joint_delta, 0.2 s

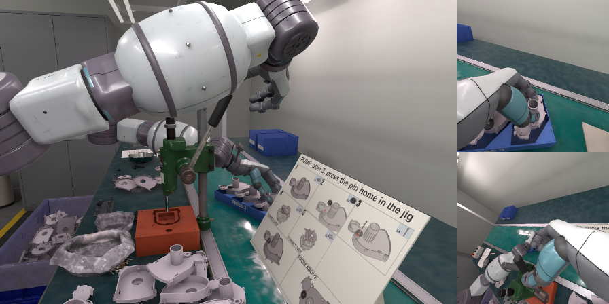R joints 135 30 -68 33 125 -91 27, 945 -225 1201, -45 79 -42, 88 31 -36, 72, tips 21 11 153, 30 104 155, 6 104 154. L joints 123 13 -101 46 61 -36 99, 1141 9 833, 34 -53 -77, -84 -54 0, 20, tips 22 -38 153, 34 -77 154, 9 -79 155. Torso joints 285. Base. Camera 724 -904 1231, 26 94 -23, 96 -27 1

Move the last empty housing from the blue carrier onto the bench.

R501500500500500500501499t500499500i500500500m500500500 L528522496544507477511485t502478493i499509497m499512496 T499 B500500500
